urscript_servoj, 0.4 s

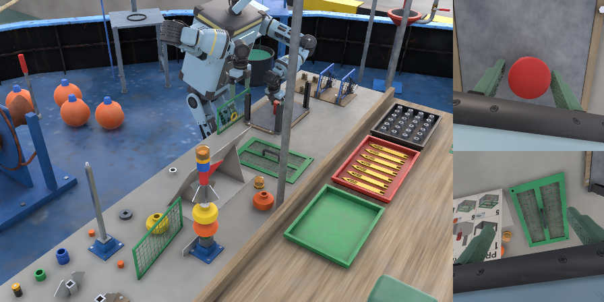R joints 5 122 19 131 -64 72 -134, 339 -333 349, 0 0 -100, 0 100 0, 110. L joints 93 15 -113 114 66 -93 5, 315 98 67, 6 34 -94, 98 -18 0, 68. Torso joints 466. Base. Camera 1366 -1866 1300, -48 66 -58, 81 58 0
servoj([0.0848, 2.1333, 0.3349, 2.2834, -1.1145, 1.2592, -2.3375]) # right
rq_move(0) # right
servoj([1.6296, 0.2684, -1.9722, 1.9919, 1.1552, -1.6163, 0.0860]) # left
rq_move(97) # left
set_torso([0.466])
set_base([0.000, 0.000, 0.0000])

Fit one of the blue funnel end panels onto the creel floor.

servoj([0.0884, 2.1334, 0.3362, 2.2839, -1.1128, 1.2611, -2.3369]) # right
servoj([1.7350, 0.3085, -1.9019, 2.1112, 1.2707, -1.6804, 0.1118]) # left
rq_move(104) # left
set_base([0.000, 0.000, -0.0001])
